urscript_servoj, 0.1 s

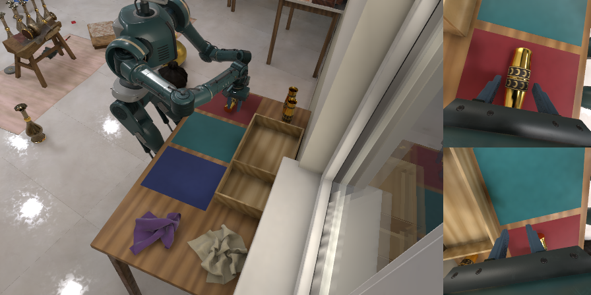R joints 85 25 -86 92 85 -93 -19, 475 -78 140, -1 -1 -100, -100 9 1, 36. L joints 28 21 -26 103 57 -103 127, 431 101 51, -3 -44 -90, -100 8 0, 66. Torso joints 369. Base. Camera 694 -1137 1102, -15 63 -76, 95 31 6
servoj([1.4783, 0.4384, -1.4982, 1.6007, 1.4906, -1.6168, -0.3249]) # right
rq_move(171) # right
servoj([0.4877, 0.3714, -0.4594, 1.8031, 1.0002, -1.7978, 2.2138]) # left
rq_move(102) # left
set_torso([0.369])
set_base([0.000, 0.000, 0.0000])

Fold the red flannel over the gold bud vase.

servoj([1.4617, 0.3765, -1.5111, 1.5311, 1.4692, -1.5950, -0.3318]) # right
servoj([0.5881, 0.4357, -0.5376, 1.8149, 1.0556, -1.8188, 2.2885]) # left
